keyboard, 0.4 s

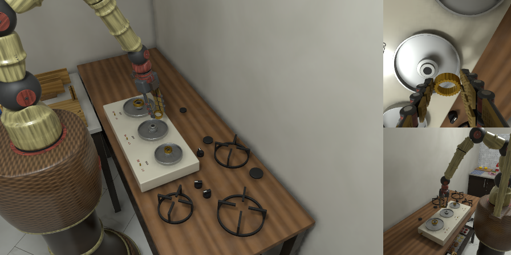R -166 841 1087, 17 98 -3, 59 -8 80, 42. Base. Camera 1008, -1 66 76, 100 1 0

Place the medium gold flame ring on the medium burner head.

> a25 f19 s15 k10 q2 l9 x13
